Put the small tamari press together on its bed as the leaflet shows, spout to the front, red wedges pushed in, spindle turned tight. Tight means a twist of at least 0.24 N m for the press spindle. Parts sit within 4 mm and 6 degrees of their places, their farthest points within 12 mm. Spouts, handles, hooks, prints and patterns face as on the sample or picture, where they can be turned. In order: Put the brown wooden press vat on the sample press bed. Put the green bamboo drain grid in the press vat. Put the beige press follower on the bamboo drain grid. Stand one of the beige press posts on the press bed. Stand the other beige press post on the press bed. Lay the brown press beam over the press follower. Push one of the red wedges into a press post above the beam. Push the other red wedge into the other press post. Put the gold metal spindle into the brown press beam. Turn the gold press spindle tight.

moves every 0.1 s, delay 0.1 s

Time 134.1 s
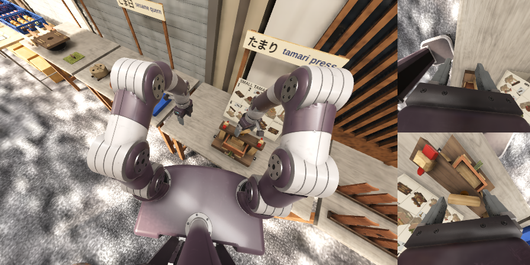C561 R563661341500600500417500444086e556548300 L481655358500600501555499583058e468550309

R500499499500445500500
R500499499500447500500
R500499499500455499500
R500500499500465499500
R499500499500480500500
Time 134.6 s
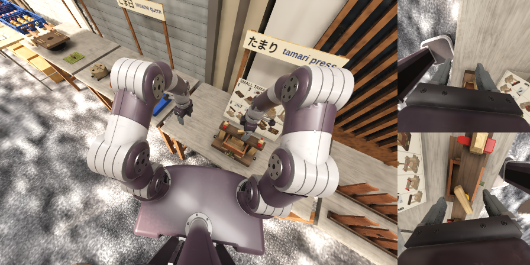C561 R563661341500600500495500400086e556548300 L481655358500600501555499583058e467550309

hold
hold
hold
R500499499500502500460
R500499499500506500460
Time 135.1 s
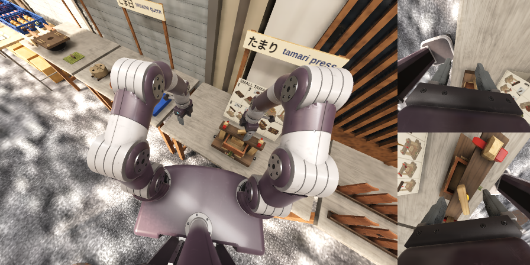C561 R563661341500600500506500400085e556548300 L481655358500600501555499583058e467550309

R500499499500515500460
R499500499501525500460
R499500499501537500468
R499500499500547500500
R500500499500552500500
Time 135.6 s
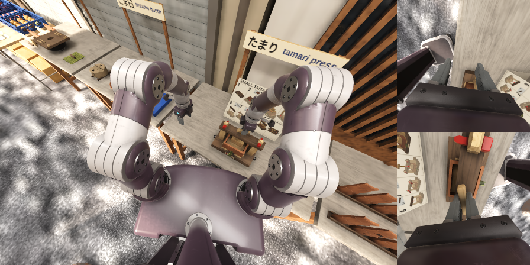C561 R563661341500600501461501408016e556548300 L481655358500600501555499583058e468550309

R500500500500553500500
R500500500500553500500
R500500500501553500500
R500500499501553500500
R500500499501553500500
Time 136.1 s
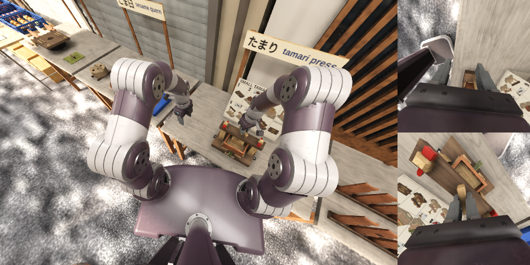C561 R563662341500600500402500482016e556548300 L481655358500600501555499583058e468550309

R500500499501553500500
R500500500501553500500
R501500500501553500500
R501500499501553500500
R501500499501553500500
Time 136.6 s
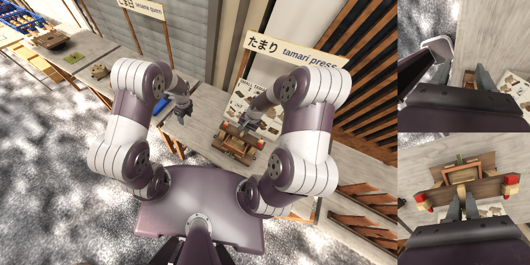C561 R563662341500600500431500573016e557548300 L481655358500600501555499583058e468550309

R501500499501553500500
R501500499501553500500
R501500499501552500500
R501500499500545500500
R501500498500537500500
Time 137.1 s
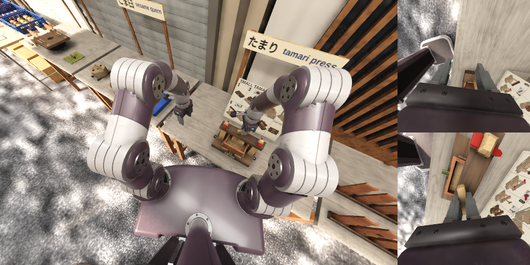C561 R563662341500600500521500598016e557548300 L481655358500600501555499583058e468550309

R501500498501528500500
R500500498500520500500
R500500498500512500500
hold
hold
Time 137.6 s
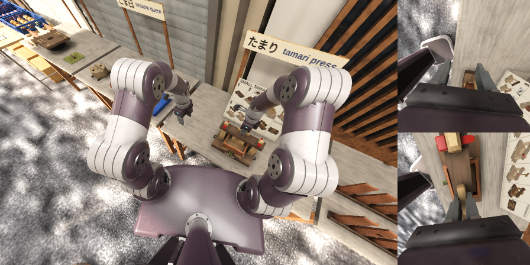C561 R563662341500600500556500583016e556548300 L481655358500600501555499583058e468550309

R500500499500498500500
R499500499500496500500
R499500499500496500500
R499500499
hold
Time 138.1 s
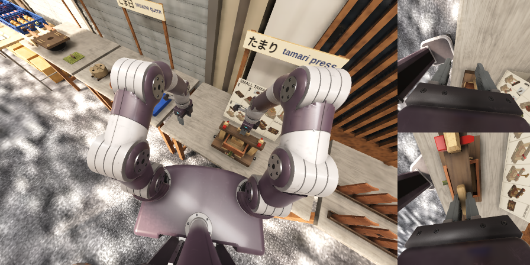C561 R562662341500600500553500585016e556548300 L481655358500600501555499583058e468550309

hold
R500500500500501500500
R500500500500502500500
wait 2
R499500499501501500535
hold
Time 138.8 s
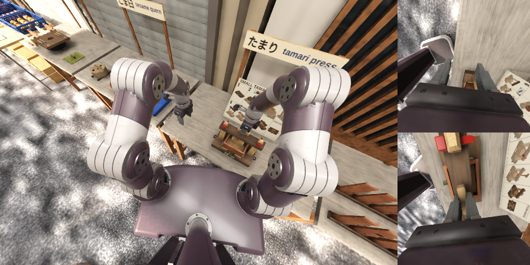C561 R562662341500600500554500584018e556548301 L481655358500600501555499583058e468550309

hold
hold
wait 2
R501493500500500500540
R502486499500500500540
R509478496500500500530
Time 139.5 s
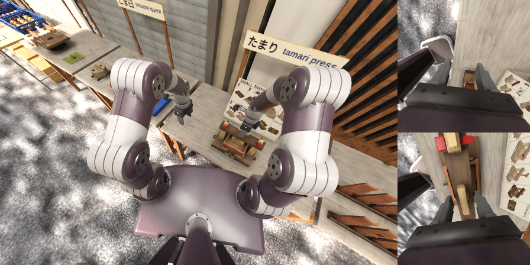C561 R563660341500600501554500584080e556547299 L481655358500600501555499583058e468550309

R519471493
R532469487
R541472483
R536479485500500500500
R525487489
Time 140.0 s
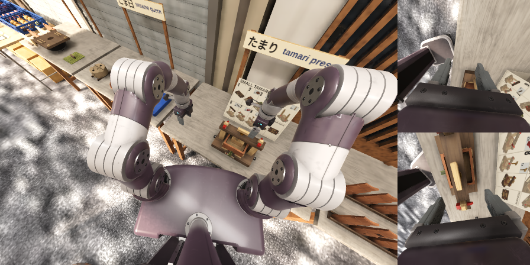C561 R577646336499600501554499584094e561540287 L481655358500600501555499583058e467550309

R513493494
hold
hold
hold
hold
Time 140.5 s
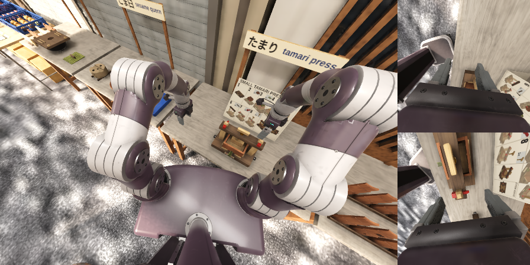C561 R582644334499600501554500584094e562539286 L481655358500600501555499583058e468550309

hold
hold
hold
hold
hold
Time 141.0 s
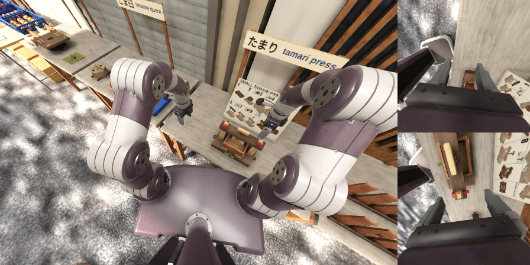C561 R582644334499600501554500584094e562539286 L481655358500600501555499583058e467550309

hold
hold
hold
hold
hold
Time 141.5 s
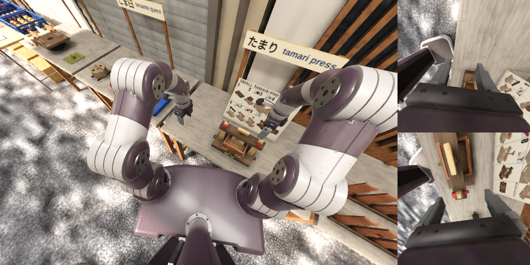C561 R582644334499600501554500584094e562539286 L481655358500600501555499583058e467550309

done
